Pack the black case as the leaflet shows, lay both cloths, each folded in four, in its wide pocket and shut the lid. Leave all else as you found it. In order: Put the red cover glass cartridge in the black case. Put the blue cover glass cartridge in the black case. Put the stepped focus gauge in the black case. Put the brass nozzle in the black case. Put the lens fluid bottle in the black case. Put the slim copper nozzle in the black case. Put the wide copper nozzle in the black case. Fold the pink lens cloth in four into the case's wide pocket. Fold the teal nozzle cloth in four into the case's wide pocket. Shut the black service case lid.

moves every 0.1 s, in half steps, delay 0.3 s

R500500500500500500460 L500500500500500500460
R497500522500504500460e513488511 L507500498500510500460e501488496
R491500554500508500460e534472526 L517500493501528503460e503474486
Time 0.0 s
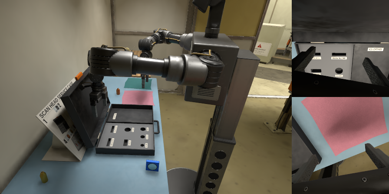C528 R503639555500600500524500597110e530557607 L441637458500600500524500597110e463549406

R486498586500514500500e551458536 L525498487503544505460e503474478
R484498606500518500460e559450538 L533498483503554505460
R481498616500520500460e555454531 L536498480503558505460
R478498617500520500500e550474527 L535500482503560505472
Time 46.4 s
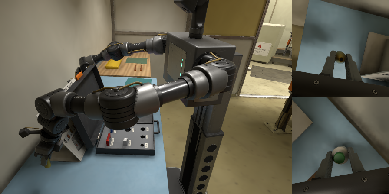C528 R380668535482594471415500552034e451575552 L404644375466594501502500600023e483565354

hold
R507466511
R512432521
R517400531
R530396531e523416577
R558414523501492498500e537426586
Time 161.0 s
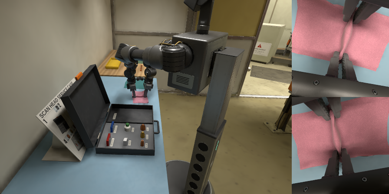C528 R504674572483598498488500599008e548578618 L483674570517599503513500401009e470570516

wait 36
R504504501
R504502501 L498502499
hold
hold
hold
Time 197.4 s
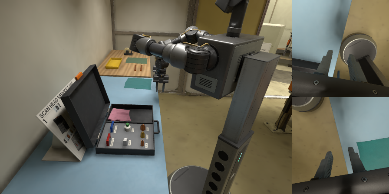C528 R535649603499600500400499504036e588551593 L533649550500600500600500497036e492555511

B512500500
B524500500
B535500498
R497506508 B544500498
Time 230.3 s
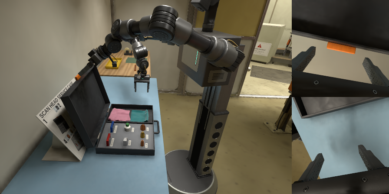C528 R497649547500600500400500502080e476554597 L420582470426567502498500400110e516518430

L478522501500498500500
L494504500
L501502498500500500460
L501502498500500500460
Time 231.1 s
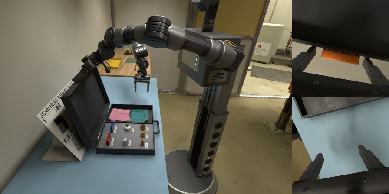C528 R497649547500600500400500502080e476554597 L411591470426567501498500400102e512527435

L502502501501500498490
L502502501500500500490
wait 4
L535492501500500494500
L571484501500502487500e524454472
L603480500501502479500e532440466
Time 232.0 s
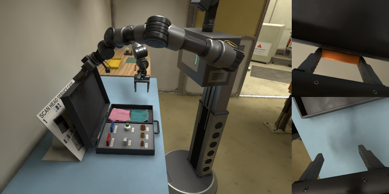C528 R497649547500600500400500502080e476554597 L411591470426567501498500400080e512527435

L618484499500502475500e534442467
L625494499501500473500
L625502499499502470500
L623512499499500470500
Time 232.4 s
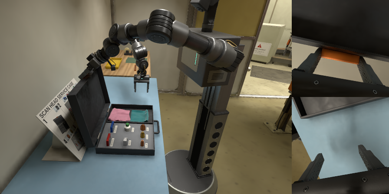C528 R497649547501600500400501502080e476554597 L422587470429570501498500400080e516519430

L620520500501502473500
L618528499501500473500e524476478
L616534499501500473500e521482482
L614542498500500475500e515492482
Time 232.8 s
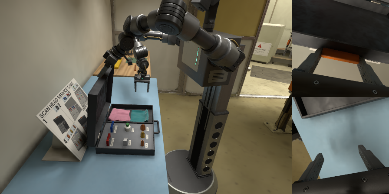C528 R497649547500600500400500502080e476554597 L446586469439580501498500400080e523511422

L613548497500502475500e508502482
L608556498500500475500e502506488
L604562499500500475500
L604574499499500470500
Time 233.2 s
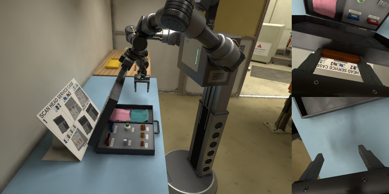C528 R497649547500600500400500502080e476554597 L469592469452588501498500400079e527507418

L595582498499500470500
L585588499499502472500
L577594498499500472500e467554504
L568598497501500473500e466564506
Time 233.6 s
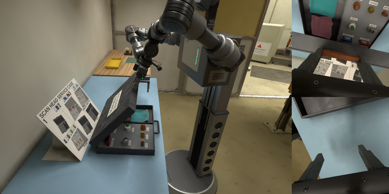C528 R497649547500600500400500502080e476554597 L490604469464593501498500400080e526509416

L560600497500500475500e464574507
L549600497499500477500e466578508
L537590497500500481500e472578501
L528584499500500481500e478576497
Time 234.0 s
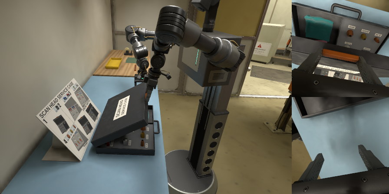C528 R497649547500600500400500502080e476554597 L507621468479598501498500400080e521519417

L524578497500500481500e483574501
L517564499501500485500e488558498
L511550497501500490500
L509538499501500492500
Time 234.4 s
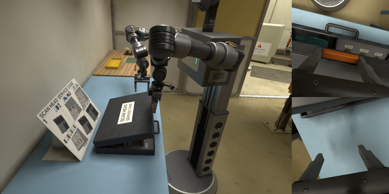C528 R497649547500600500400500502080e476554597 L516639468492600500498500400079e514535419

L507534498500500494500
L504524499500500494500
L504516499
L503510499499500496500
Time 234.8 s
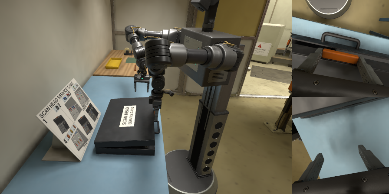C528 R497649547500600500400500502080e476554597 L519650468499600500498500400080e512545418

L503510499
L503510499499500496500
L503510499
L503510499499500496500
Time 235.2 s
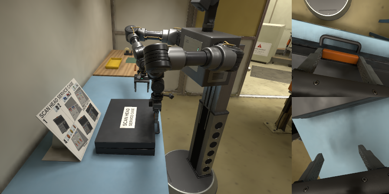C528 R497649547500600500400500502080e476554597 L520654468501600500498500400080e512549419

L503510499
L504510499499500496500
L504510499499500496500
hold
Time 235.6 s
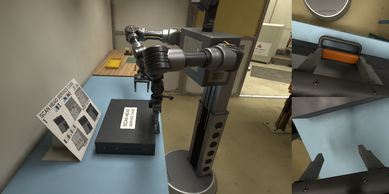C528 R497649547500600500400500502080e476554597 L520656468503600500498500400080e512551419

hold
L500500500500500500500
hold
hold
hold
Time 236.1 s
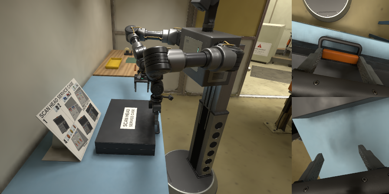C528 R497649547500600500400500502080e476554597 L520657468504600500498500400080e512552419

L500500500500500500524
hold
hold
hold
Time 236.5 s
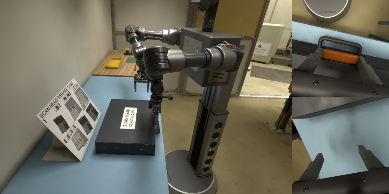C528 R497649547500600500400500502080e476554597 L520657468504600500498500400080e512552419

L500498500
L503484499501500498500
L503466499
L506442500499500497500
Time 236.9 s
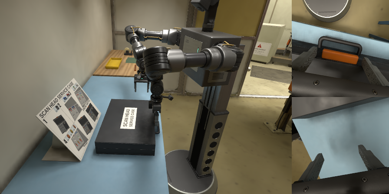C528 R497649547500600500400500502080e476554597 L520657468504600500498500400104e512552419

L510424501
L516416501
L519416500e518422496
L519432500e517432493
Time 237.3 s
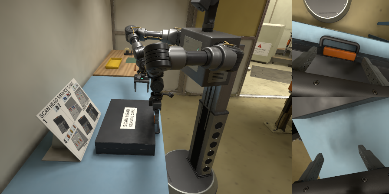C528 R497649547500600500400500502080e476554597 L521650468505600500498500400104e512546418

L515448499e515450492
L509472499e509474492
Le503490497
hold
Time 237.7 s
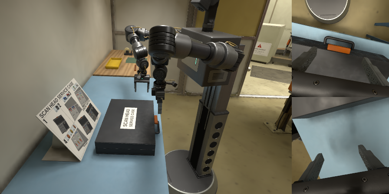C528 R497649547500600500400500502080e476554597 L524634468505600500498500400104e516531417

hold
hold
hold
hold
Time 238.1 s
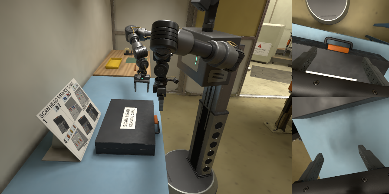C528 R497649547500600500400500502080e476554597 L525631468505600500498500400104e517528417

hold
hold
hold
hold
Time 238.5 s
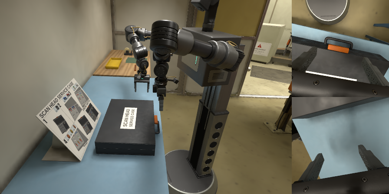C528 R497649547500600500400500502080e476554597 L525631468505600500498500400104e517528417

hold
hold
hold
hold
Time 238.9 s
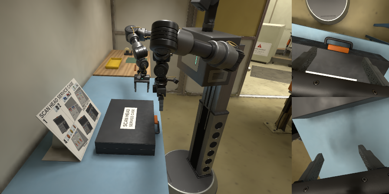C528 R497649547500600500400500502080e476554597 L525631468505600500498500400104e517528417

done
